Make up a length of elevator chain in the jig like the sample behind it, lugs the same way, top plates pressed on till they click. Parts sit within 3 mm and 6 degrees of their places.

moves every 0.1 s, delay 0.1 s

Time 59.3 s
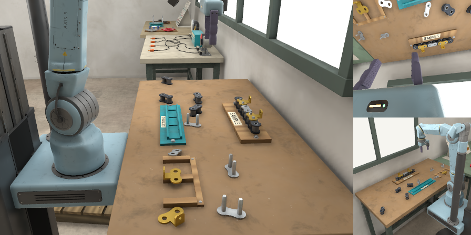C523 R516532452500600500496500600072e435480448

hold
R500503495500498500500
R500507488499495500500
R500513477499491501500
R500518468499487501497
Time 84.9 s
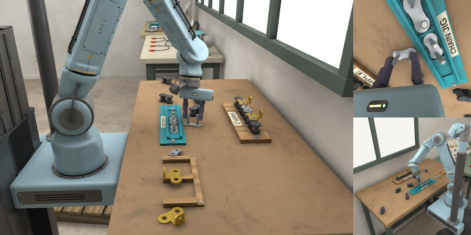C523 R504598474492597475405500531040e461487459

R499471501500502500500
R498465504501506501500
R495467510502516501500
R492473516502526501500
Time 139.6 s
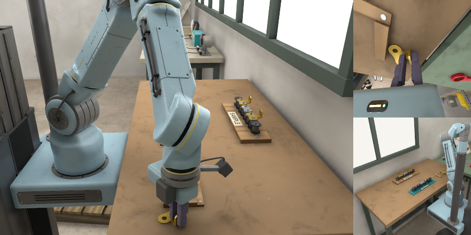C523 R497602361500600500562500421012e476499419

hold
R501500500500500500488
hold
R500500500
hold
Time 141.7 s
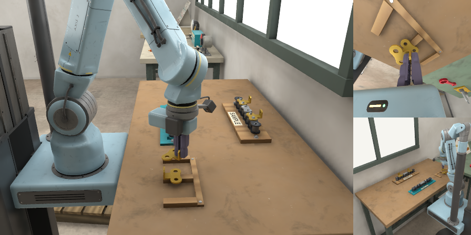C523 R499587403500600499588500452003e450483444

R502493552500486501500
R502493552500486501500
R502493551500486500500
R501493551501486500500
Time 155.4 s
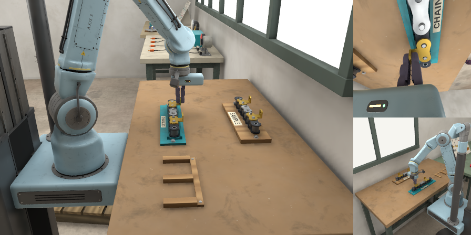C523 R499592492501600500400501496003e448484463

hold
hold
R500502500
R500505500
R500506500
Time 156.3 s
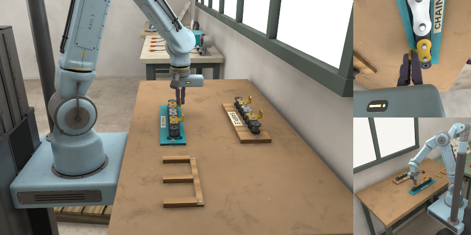C523 R499592492500600500400500496003e450484463

R499514500
hold
R500513500
hold
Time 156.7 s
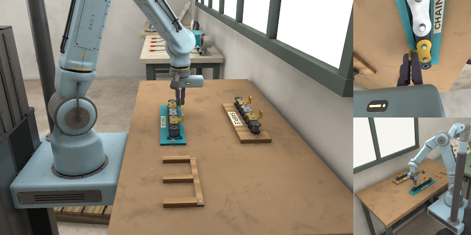C523 R499593492500600500400500496003e450484464

hold
R500509500
R500505500
R500502500
R500500500500500499510
R499499500500500499507
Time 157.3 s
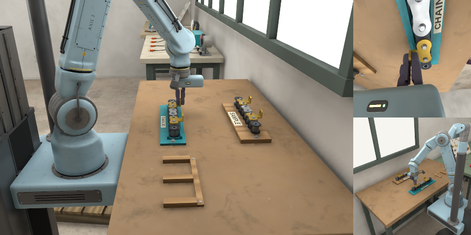C523 R499593492500600500400500496004e449484463

R499500500
hold
hold
hold
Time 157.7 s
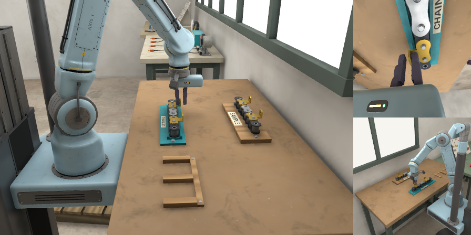C523 R498593492501600500400501496013e449484463

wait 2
R500491500
R500481500500500500504
R499470499
R500462500500500500525
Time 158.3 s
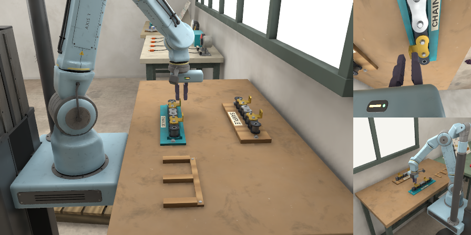C523 R498585492501600500400501496017e444482460

R500456500
R500456500500500501539
R500462500
R501470500500500500523
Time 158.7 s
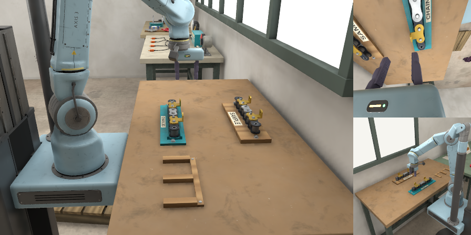C523 R498567492501600500400501496063e435480455

R500480500
R500487500
hold
R500499500
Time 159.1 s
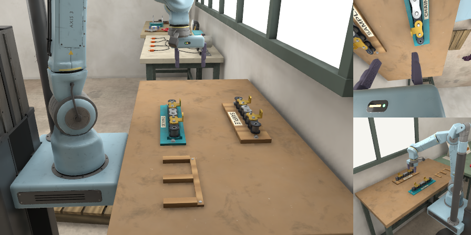C523 R498560492501600500400501496072e432480454

hold
hold
hold
hold
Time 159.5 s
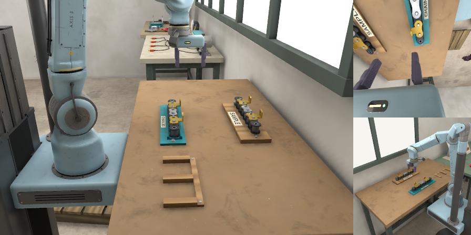C523 R498560492501600500400501496072e432480454

hold
hold
hold
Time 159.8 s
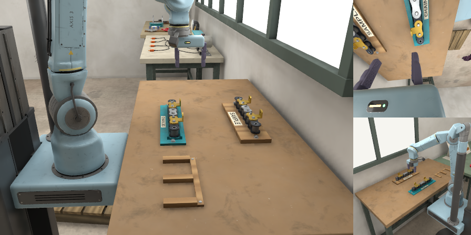C523 R498560492501600500400501496072e432480454

hold
hold
hold
hold
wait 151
done
